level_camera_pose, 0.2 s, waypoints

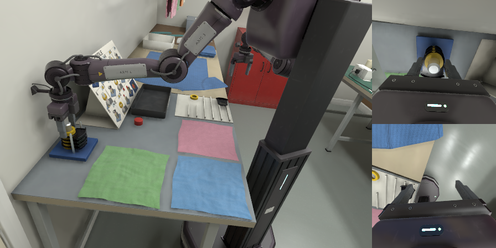R 376 458 1311, 0 100 0, 91 0 42, 110. L -361 515 674, 0 100 0, 4 0 100, 58. Base. Camera 606, 7 55 84, 99 -12 0
R594615578500600500591500542110 L410629418500600500504500600058 B500500500

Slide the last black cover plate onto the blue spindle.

L410626418500600500504500600058
